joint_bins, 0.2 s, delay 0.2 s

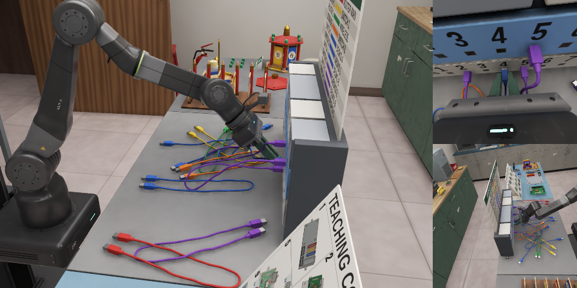R joints -12 32 81 -19 26 26, 720 42 69, 68 0 -74, 0 -100 0, 13. Torso joints 253. Base. Camera 699 -855 591, -13 87 -48, 99 14 0

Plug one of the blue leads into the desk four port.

128 130 125 130 129 126 0 128 128 128 128
